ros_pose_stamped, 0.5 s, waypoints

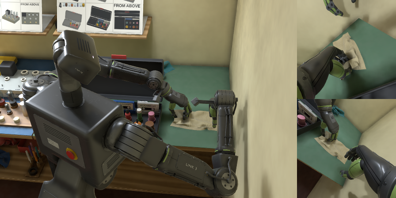R 486 -278 939, 1 0 -100, 84 54 1, 47, tips 14 16 125, 21 78 126, 4 78 126, -13 79 122, -28 81 110. L 528 -94 835, 1 -4 -100, -45 89 -4, 25, tips 16 -29 124, 21 -68 126, 4 -69 125, -13 -67 122, -28 -69 109. Base. Camera -544 -718 1953, 62 46 -63, 57 -82 -4
right_pose: {position: {x: 0.4865, y: -0.2783, z: 0.9390}, orientation: {x: 0.479, y: 0.878, z: 0.001, w: 0.003}}
right_gripper: {position: 0.0472}
right_thumb: {thumb_x: 0.0145, thumb_y: 0.0159, thumb_z: 0.1245}
right_index: {index_x: 0.0214, index_y: 0.0780, index_z: 0.1256}
right_middle: {middle_x: 0.0039, middle_y: 0.0782, middle_z: 0.1256}
right_ring: {ring_x: -0.0127, ring_y: 0.0787, ring_z: 0.1218}
right_little: {little_x: -0.0275, little_y: 0.0807, little_z: 0.1095}
left_pose: {position: {x: 0.5276, y: -0.0939, z: 0.8349}, orientation: {x: -0.233, y: 0.972, z: -0.022, w: 0.001}}
left_gripper: {position: 0.0251}
left_thumb: {thumb_x: 0.0155, thumb_y: -0.0286, thumb_z: 0.1236}
left_index: {index_x: 0.0210, index_y: -0.0682, index_z: 0.1257}
left_middle: {middle_x: 0.0042, middle_y: -0.0693, middle_z: 0.1254}
left_ring: {ring_x: -0.0128, ring_y: -0.0665, ring_z: 0.1217}
left_little: {little_x: -0.0278, little_y: -0.0687, little_z: 0.1093}
base: {forward: 0.0000, left: 0.0000, turn_left: 0.000}

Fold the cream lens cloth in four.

right_pose: {position: {x: 0.4869, y: -0.2785, z: 0.9386}, orientation: {x: 0.479, y: 0.878, z: 0.001, w: 0.003}}
right_thumb: {thumb_x: 0.0146, thumb_y: 0.0157, thumb_z: 0.1245}
right_index: {index_x: 0.0213, index_y: 0.0776, index_z: 0.1257}
right_middle: {middle_x: 0.0040, middle_y: 0.0783, middle_z: 0.1256}
right_ring: {ring_x: -0.0126, ring_y: 0.0781, ring_z: 0.1218}
right_little: {little_x: -0.0275, little_y: 0.0809, little_z: 0.1095}
left_pose: {position: {x: 0.5295, y: -0.0966, z: 0.8335}, orientation: {x: -0.232, y: 0.972, z: -0.026, w: 0.003}}
left_gripper: {position: 0.0185}
left_thumb: {thumb_x: 0.0155, thumb_y: -0.0344, thumb_z: 0.1228}
left_index: {index_x: 0.0210, index_y: -0.0636, index_z: 0.1246}
left_middle: {middle_x: 0.0042, middle_y: -0.0661, middle_z: 0.1244}
left_ring: {ring_x: -0.0128, ring_y: -0.0623, ring_z: 0.1217}
left_little: {little_x: -0.0279, little_y: -0.0648, little_z: 0.1094}
base: {forward: -0.0001, left: 0.0001, turn_left: 0.000}
